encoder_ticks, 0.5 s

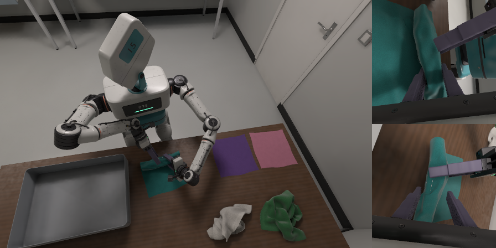R joints 124 16 -118 142 54 -62 43, 368 -5 861, 56 28 -78, 81 1 58, 64. L joints 83 19 -93 64 134 -103 -34, 379 49 836, -73 -28 -62, -64 0 77, 37. Torso joints 248. Base. Camera 752 -38 1888, -46 23 -86, 35 93 6
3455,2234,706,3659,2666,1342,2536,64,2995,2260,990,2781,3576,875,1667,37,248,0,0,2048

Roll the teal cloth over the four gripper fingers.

3427,2208,681,3664,2582,1294,2581,61,2994,2260,991,2779,3578,874,1665,27,248,0,0,2048
